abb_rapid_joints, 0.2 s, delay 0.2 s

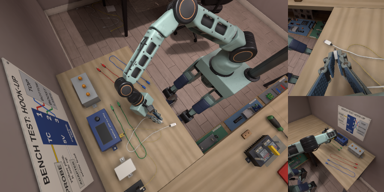R joints 42 65 51 82 -10 74 64, 501 53 71, -35 59 -72, 87 49 -2, 10. Torso joints 345. Camera 682 101 744, -26 -28 -93, -84 54 7
MoveAbsJ [41.7,65.2,51.5,81.8,-10.1,74.3,64.1], vmax, fine, tool0;
g_MoveTo 9.8;
Set_torso [344.6];

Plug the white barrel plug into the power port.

MoveAbsJ [48.3,62.2,51.8,89.7,-5.3,61.5,71.8], vmax, fine, tool0;
g_MoveTo 0.0;
